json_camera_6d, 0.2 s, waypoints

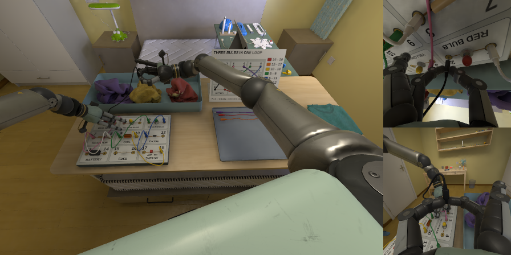R -230 -222 648, -97 20 -15, -25 -78 57, 5, tips 0 -13 129, 23 91 139, 0 9 131, -23 91 138. L -424 -43 780, 31 19 93, -86 -37 36, 4, tips 0 11 144, 23 -78 145, 0 -10 146, -23 -89 140. Base. Head -19 54. Camera 685, 0 -58 -81
{"right": {"position": [-0.230, -0.222, 0.648], "rotation": [0.002, -0.590, -0.808, -0.254, -0.782, 0.570], "gripper": 0.005, "thumb": [0.000, -0.013, 0.129], "index": [0.023, 0.091, 0.139], "middle": [0.000, 0.009, 0.131], "ring": [-0.023, 0.091, 0.138]}, "left": {"position": [-0.424, -0.043, 0.780], "rotation": [-0.413, 0.909, -0.053, -0.858, -0.369, 0.357], "gripper": 0.004, "thumb": [0.000, 0.011, 0.144], "index": [0.023, -0.078, 0.145], "middle": [0.000, -0.010, 0.146], "ring": [-0.023, -0.089, 0.140]}, "base": [0.000, 0.000, 0.000], "head": [-0.323, 0.944]}

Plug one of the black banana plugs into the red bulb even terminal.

{"right": {"position": [-0.230, -0.222, 0.648], "rotation": [0.002, -0.590, -0.807, -0.254, -0.781, 0.570], "gripper": 0.000, "thumb": [0.000, -0.011, 0.127], "index": [0.023, 0.091, 0.138], "middle": [0.000, 0.004, 0.128], "ring": [-0.023, 0.092, 0.138]}, "left": {"position": [-0.424, -0.039, 0.785], "rotation": [-0.413, 0.909, -0.052, -0.858, -0.369, 0.356], "gripper": 0.000, "thumb": [0.000, -0.009, 0.133], "index": [0.023, -0.077, 0.145], "middle": [0.000, 0.024, 0.125], "ring": [-0.023, -0.089, 0.140]}, "base": [0.000, 0.000, 0.000], "head": [-0.321, 0.944]}
